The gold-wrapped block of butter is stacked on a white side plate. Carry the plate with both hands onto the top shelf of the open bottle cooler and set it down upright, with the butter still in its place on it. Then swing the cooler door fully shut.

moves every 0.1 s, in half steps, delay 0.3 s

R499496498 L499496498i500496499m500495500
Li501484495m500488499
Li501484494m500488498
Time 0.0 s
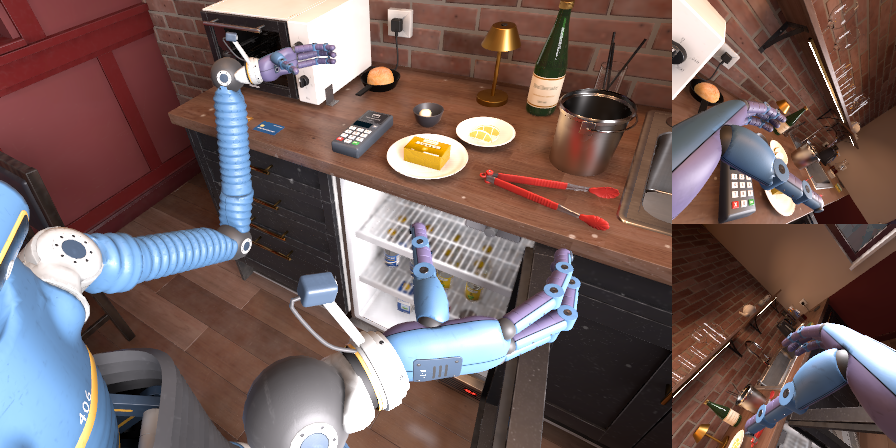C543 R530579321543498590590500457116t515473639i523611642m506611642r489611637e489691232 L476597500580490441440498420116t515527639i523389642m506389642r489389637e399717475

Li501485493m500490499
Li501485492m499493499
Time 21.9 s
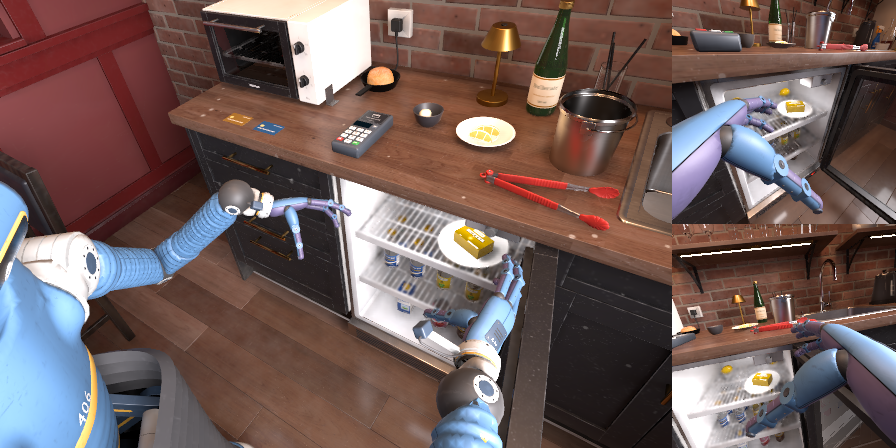C543 R544655363480549585585466540116t514473639i526643627m505650634r489610638e484616198 L471684439556567451426513434116t514527638i525357627m505350634r489391638e334733473

R559490401499488498500e483470487 L478444507500510500500
R559492401499488498500e489480493 L478444507500510500500
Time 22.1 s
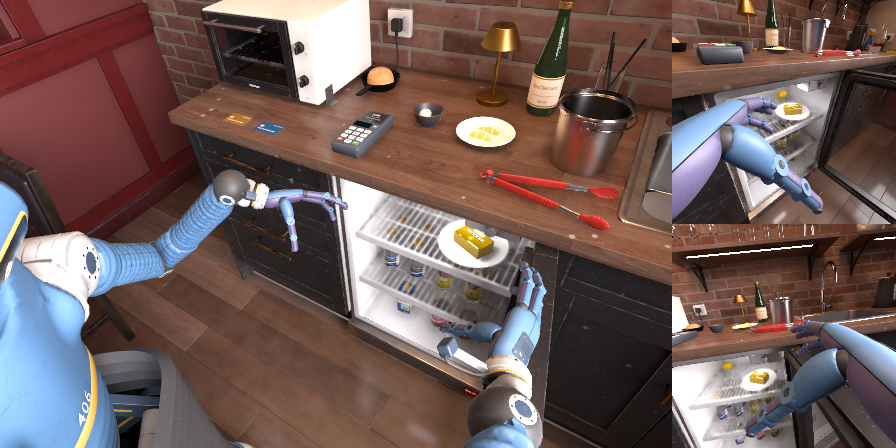C543 R549652353476550583582465545116t514473639i526643627m505650634r489610638e481608195 L468678440554567449423513437116t514527638i525357627m505350634r489391638e334729476

R557488401499488498500e493490494 L478444507500510500500
R557490401499488498500 L478444507500510500500
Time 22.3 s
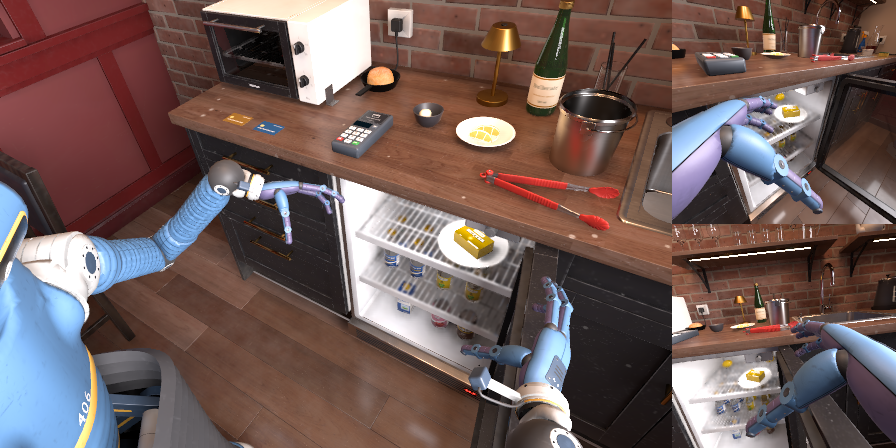C543 R555652342473551582580464548116t514473639i526643627m505650634r489610638e479605193 L466672441552567447421513440116t514527638i525357627m505350634r489391638e335726480

R557492401499488498500 L478446507500510500500
R555502411500488498500e509506513 L480450505500508500500
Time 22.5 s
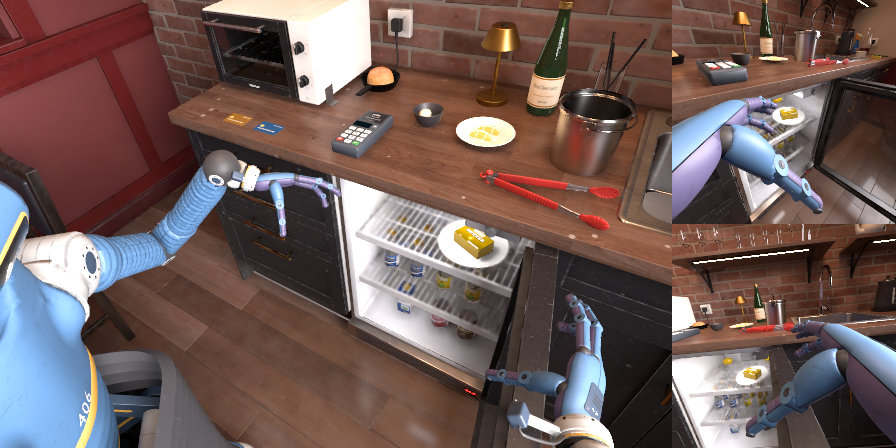C543 R562651332470551580577464552116t514473639i526643627m505650634r489610638e477603192 L464667442550567445419513443116t514527638i525357627m505350634r489391638e336722482

R548518423500490498500e518516519 L483456504500506500500
R536542445500492498500e519534515 L486468505500506500500
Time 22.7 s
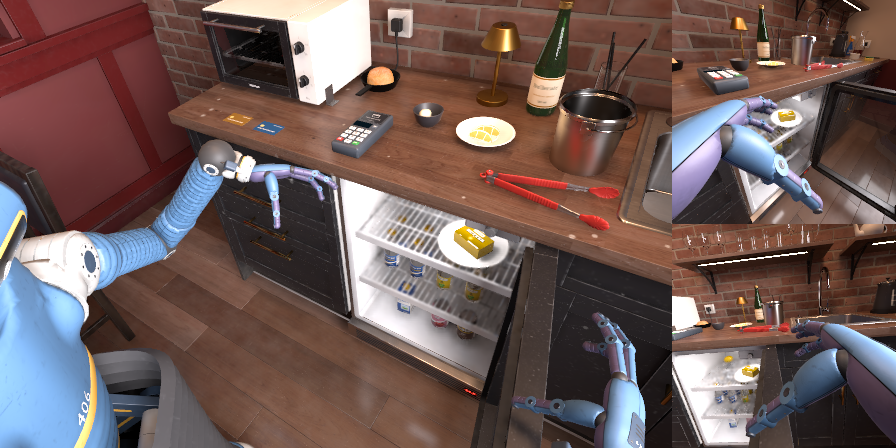C543 R568650321467552579575463555116t514473639i526643627m505650634r489610638e477604191 L461661443548567444417513446116t514527638i525357627m505350634r489391638e337719485

R521564466e521542514 L491478502
R499570487e514542503 L496488501
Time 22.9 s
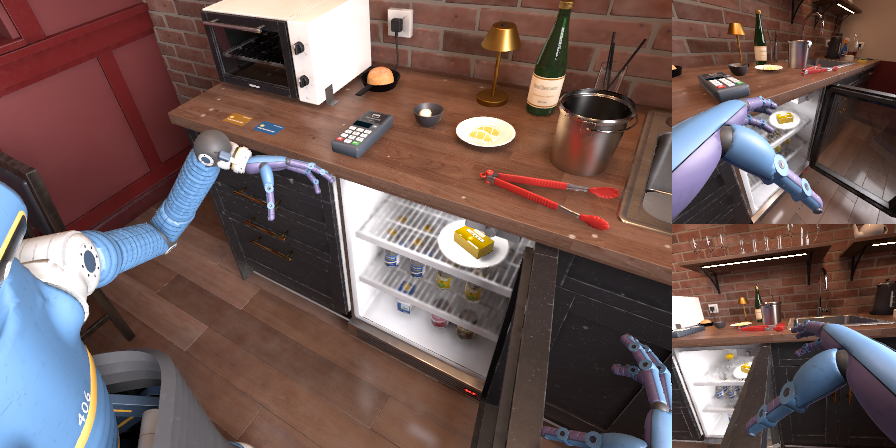C543 R573651311464552577572463559116t514473639i526643627m505650634r489610638e478604192 L459656443546568442416513448116t514527638i525357627m505350634r489391638e337716487

R477562502
R451544515500502502500
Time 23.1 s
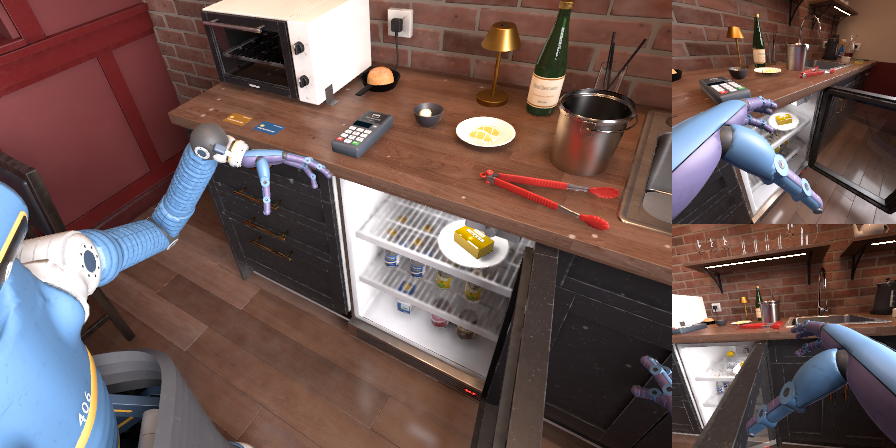C543 R577657306462552577570462560116t514473639i526643627m505650634r489610638e480609193 L458654444545568442415513450116t514527638i525357627m505350634r489391638e338715489

R432526524498506501500
R416510533497508503500
